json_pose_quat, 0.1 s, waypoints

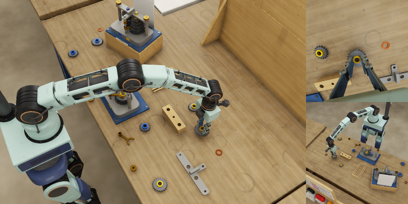R 661 -224 60, 0 1 -100, 1 -100 -1, 26. Base. Camera 86 -751 1301, 29 50 -81, 87 -50 0
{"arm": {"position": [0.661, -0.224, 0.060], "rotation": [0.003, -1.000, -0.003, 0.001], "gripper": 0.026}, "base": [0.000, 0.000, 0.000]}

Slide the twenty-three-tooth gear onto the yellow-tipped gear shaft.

{"arm": {"position": [0.636, -0.187, 0.090], "rotation": [0.005, -1.000, -0.004, 0.003], "gripper": 0.000}}
